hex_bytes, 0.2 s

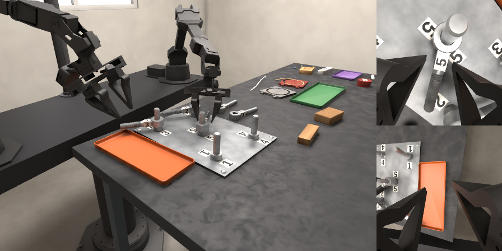R -151 222 548, 46 88 -6, -41 15 -90, 44. L 54 358 799, -9 92 -38, -97 0 23, 44. Camera 394, 0 43 90, 100 1 0

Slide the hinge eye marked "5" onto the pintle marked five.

7FD8037FE8008008005647F38057FF7FD7F4800561
